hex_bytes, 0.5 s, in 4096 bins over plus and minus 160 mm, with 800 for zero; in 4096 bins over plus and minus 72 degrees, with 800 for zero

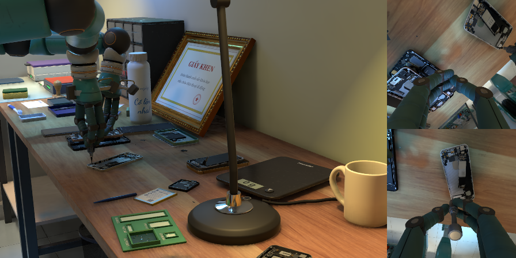R -251 326 1207, 1 100 -1, 63 -1 -77, 4, tips 0 -11 145, 12 10 146, -12 11 146. L -250 339 1356, -20 95 -24, -34 -30 -89, 0, tips 0 5 145, 12 -3 147, -12 -5 146. Base. Camera 391, -1 25 97, 100 2 0

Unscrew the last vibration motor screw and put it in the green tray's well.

7FE8077CD800800800FFF800800800800800800800800800800800800800800800FFF800800800800800800800800800800800800
